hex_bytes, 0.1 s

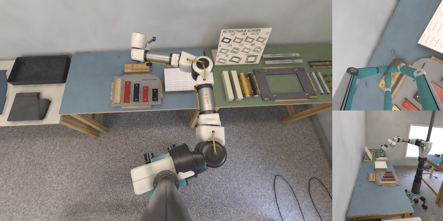R -143 824 780, 2 83 56, -1 56 -83, 0, tips 0 -5 199, 1 3 199, -6 4 199. Base. Camera 1134, 0 93 36, 100 0 0

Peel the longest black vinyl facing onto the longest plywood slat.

6CA80A7FE800800800D29800800800800800800800800800800800800
